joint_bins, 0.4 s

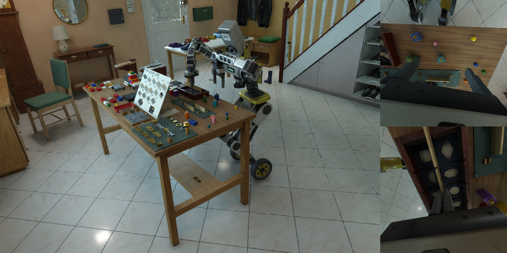R joints 135 43 -126 117 -62 75 -40, 374 -177 884, 0 0 -100, 98 19 0, 3. L joints 127 49 -93 124 -56 97 -103, 300 160 970, 0 0 -100, 0 100 0, 110. Torso joints 254. Base. Camera 1158 1874 1609, -30 -84 -45, -92 37 -8

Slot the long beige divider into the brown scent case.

121 128 127 128 121 124 129 0 128 128 128 128 128 128 128 255 128 128 128 128
